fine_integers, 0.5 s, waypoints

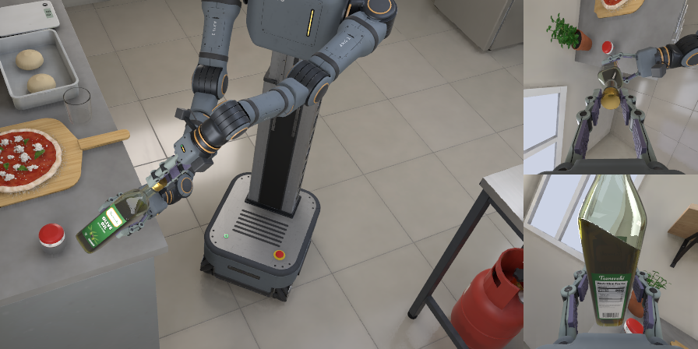R 768 -203 182, 91 -29 31, -41 -81 43, 61. L 714 -106 321, 29 -56 -78, -72 41 -56, 31. Camera 1473 291 1337, -64 -15 -75, -33 94 10
76819,-20343,18154,15465,1253,19810,6055,71425,-10575,32065,-13473,26368,-10415,3095

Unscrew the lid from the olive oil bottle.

76644,-20380,18392,15293,1242,19951,5084,71435,-10384,32155,-29504,16078,-9994,0
